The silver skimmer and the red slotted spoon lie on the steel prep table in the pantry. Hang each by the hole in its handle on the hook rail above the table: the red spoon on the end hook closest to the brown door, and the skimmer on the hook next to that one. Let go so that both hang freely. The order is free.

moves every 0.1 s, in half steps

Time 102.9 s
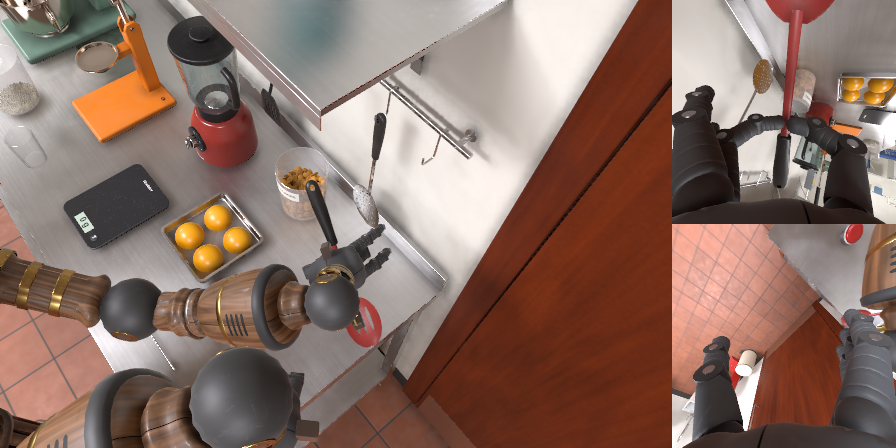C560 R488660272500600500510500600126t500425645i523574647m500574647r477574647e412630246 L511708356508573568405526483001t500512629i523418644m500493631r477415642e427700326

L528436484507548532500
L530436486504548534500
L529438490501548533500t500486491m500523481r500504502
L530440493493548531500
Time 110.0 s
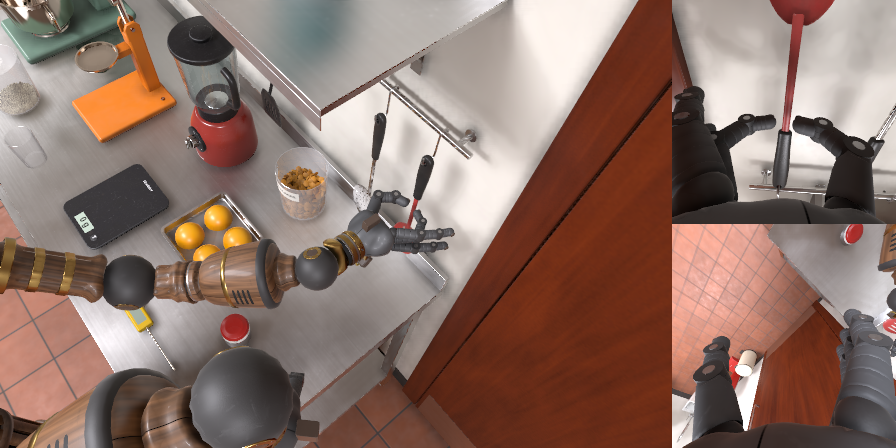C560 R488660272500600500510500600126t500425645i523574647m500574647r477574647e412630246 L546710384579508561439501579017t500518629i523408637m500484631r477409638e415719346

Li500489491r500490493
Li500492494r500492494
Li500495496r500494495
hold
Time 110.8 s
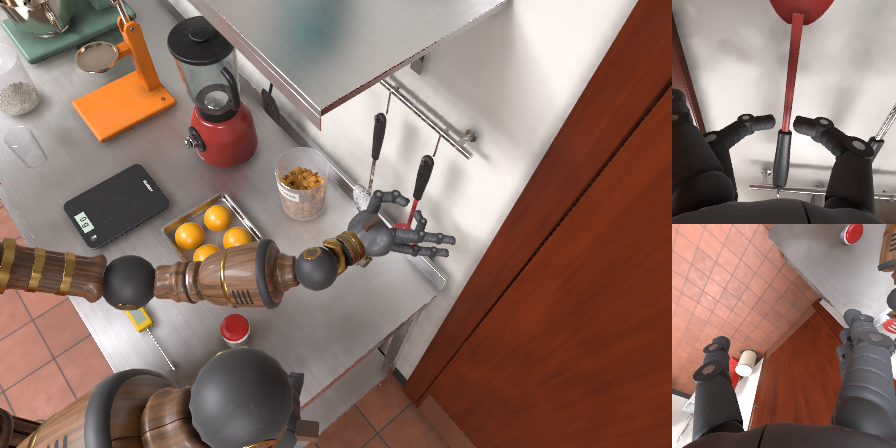C560 R488660272500600500510500600126t500425645i523574647m500574647r477574647e412630246 L546710384579508561439501579018t500519629i523398629m500483631r477397629e415719346

L484496488t500511500m500489499
L470496477
L458498468
L451496464m500496500
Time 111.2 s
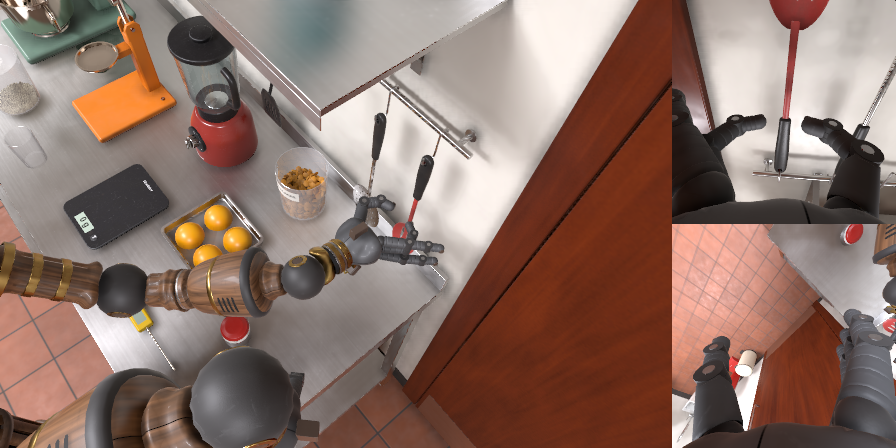C560 R488660272500600500510500600126t500425645i523574647m500574647r477574647e412630246 L540710379579508561439501579037t500528629i523398629m500474630r477397629e411725345

L444500458497500505500
L439502453491500512500
L439504453485500519500
L442506456480500526500
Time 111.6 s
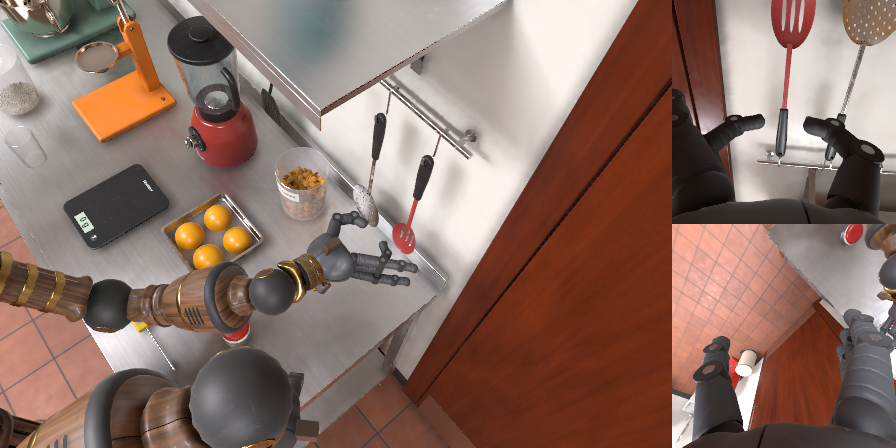C560 R488660272500600500510500600126t500425645i523574647m500574647r477574647e412630246 L527711369578519560439501579040t500530629i523398629m500472630r477397629e403733340

L455506465479498528500
L467508474482498525500
L479506483485500519500
L486504491489500514500
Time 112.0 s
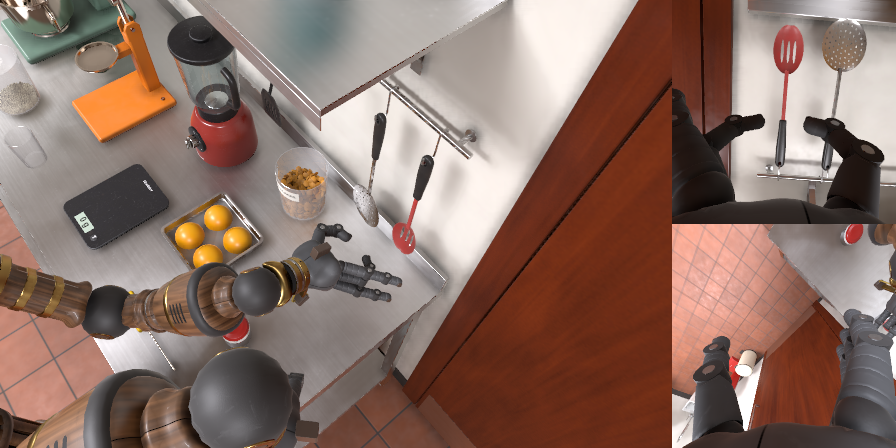C560 R488660272500600500510500600126t500425645i523574647m500574647r477574647e412630246 L519713363572542555439501579041t500530629i523398629m500472630r477397629e403733337

L493500496
hold
L498498500500500502500
hold
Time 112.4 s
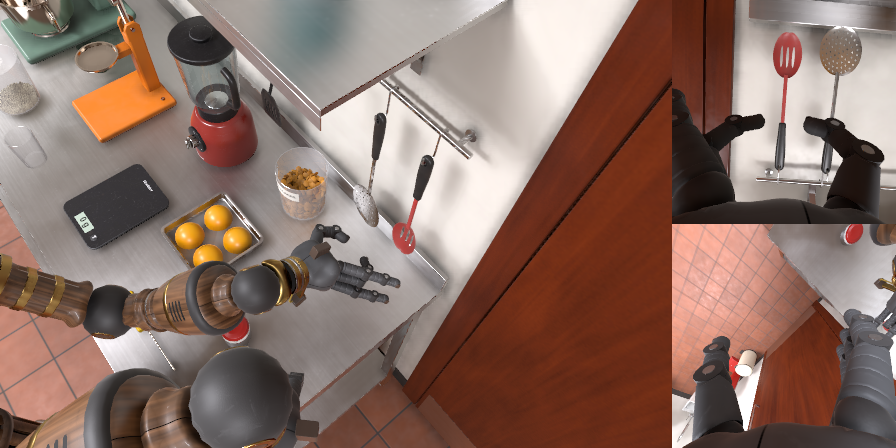C560 R488660272500600500510500600126t500425645i523574647m500574647r477574647e412630246 L518713362571544555439501579041t500530629i523398629m500472630r477397629e404732337

hold
hold
hold
hold
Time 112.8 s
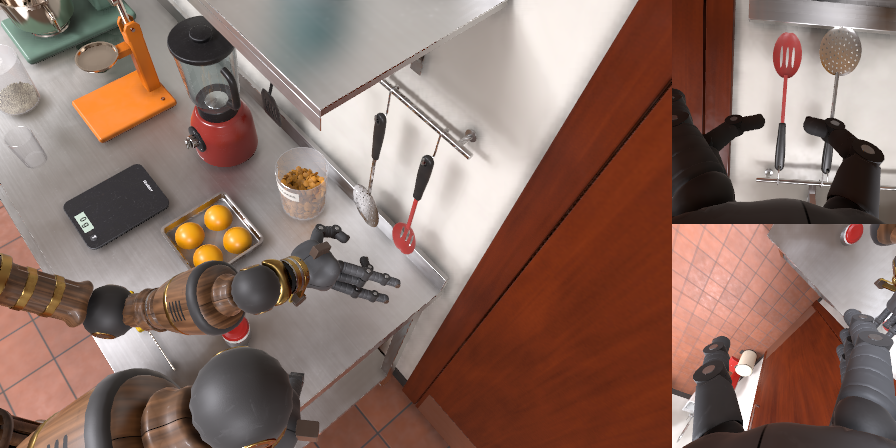C560 R488660272500600500510500600126t500425645i523574647m500574647r477574647e412630246 L518713362571544555439501579041t500530629i523398629m500472630r477397629e404732337

hold
hold
hold
hold
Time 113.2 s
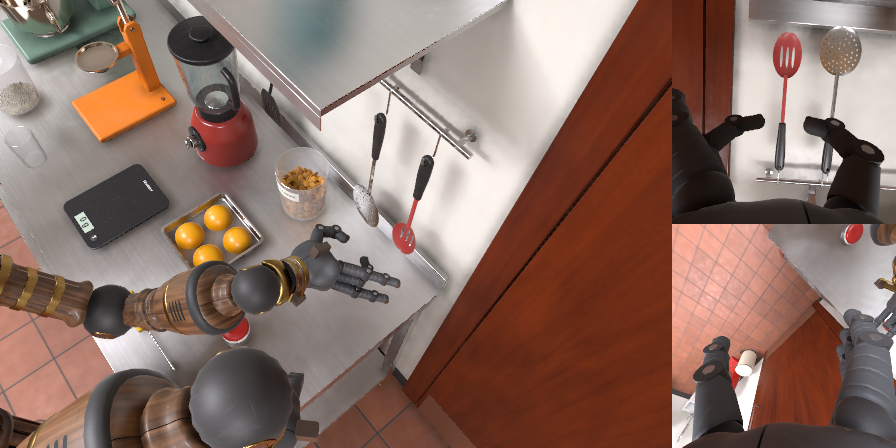C560 R488660272500600500510500600126t500425645i523574647m500574647r477574647e412630246 L518713362571544555439501579041t500530629i523398629m500472630r477397629e404732337

done
